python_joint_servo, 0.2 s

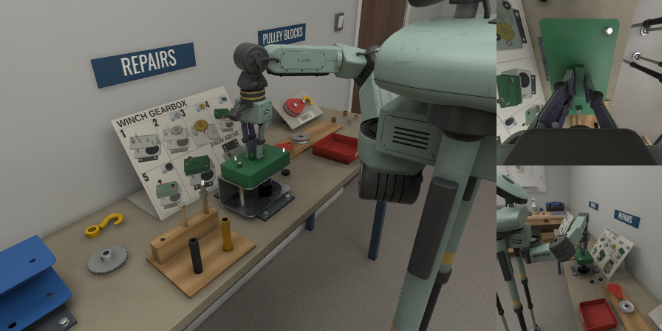R joints 64 113 -65 122 -58 97 -26, 572 28 160, 0 0 -100, -100 -2 0, 16. Torso joints 572. Base. Camera 37 610 536, 62 -63 -47, -73 -68 -5
arm.servo_j([1.125, 1.965, -1.134, 2.136, -1.004, 1.698, -0.456])
arm.gripper.move(0.016)
torso.move(0.572)
base.move(0.000, 0.000, 0.000)

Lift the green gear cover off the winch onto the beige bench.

arm.servo_j([1.123, 1.986, -1.098, 2.100, -0.971, 1.730, -0.466])
arm.gripper.move(0.009)
